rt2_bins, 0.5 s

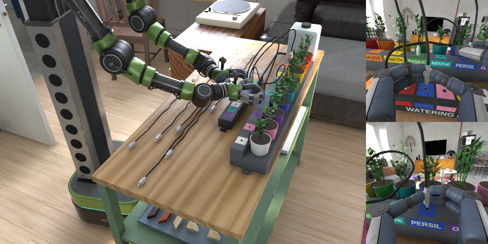R 778 -138 916, 100 -8 -3, -8 -100 4, 7, tips 0 -12 129, 12 12 131, -12 12 130. L 703 7 883, 98 -18 -5, -18 -98 -3, 7, tips 0 13 129, 12 -11 130, -12 -11 130. Base. Camera 771 -1249 1627, -22 76 -61, 97 23 -6

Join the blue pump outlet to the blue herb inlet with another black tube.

0 128 128 128 128 128 128 255 128 128 128 128 128 128 128 128 128 128 128 128 128 128 128 255 128 128 128 128 128 128 128 128 128 128 128 128
